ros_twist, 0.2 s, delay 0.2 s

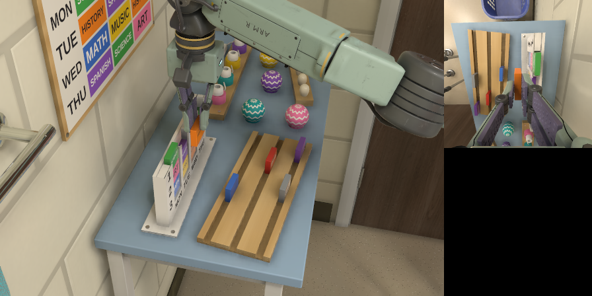R 730 262 201, -1 0 -100, 99 14 -1, 11. Base. Camera 393 966 757, 30 -72 -62, -92 -39 1

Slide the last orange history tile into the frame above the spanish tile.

twist: {linear: {x: 0.042, y: -0.020, z: -0.057}, angular: {x: 0.01, y: 0.01, z: 0.03}}
gripper: {position: 0.000}
cmd_vel: {linear: {x: 0.000, y: 0.000}, angular: {z: 0.00}}
